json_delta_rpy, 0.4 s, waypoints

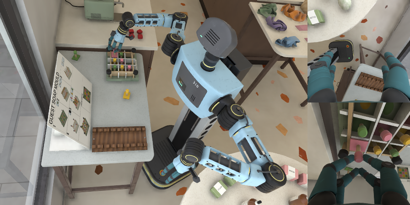R 255 -551 975, 39 -8 -92, 22 97 1, 14, tips 18 -15 130, 19 15 130, -19 6 130, -19 -5 130. L 345 296 1050, 0 0 -100, 100 -5 0, 112, tips 19 66 131, 19 -66 131, -19 -66 131, -19 66 131. Base. Camera 746 455 2031, -40 -42 -81, -85 50 16

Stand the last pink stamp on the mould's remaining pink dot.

{"right": {"position": {"x": -0.3, "y": 0.2, "z": -12.2}, "grip": 0.00, "thumb": {"thumb_x": 0.0, "thumb_y": 10.3, "thumb_z": -4.0}, "index": {"index_x": 0.0, "index_y": -17.1, "index_z": -7.4}, "middle": {"middle_x": 0.0, "middle_y": -17.0, "middle_z": -9.2}, "ring": {"ring_x": 0.0, "ring_y": 16.9, "ring_z": -9.1}}, "left": {"position": {"x": 0.0, "y": 0.1, "z": 0.0}, "rotation": {"roll": -0.1, "pitch": 0.0, "yaw": 0.0}}, "base": {"forward": 0.1, "left": 0.1, "turn_left": 0.0}}
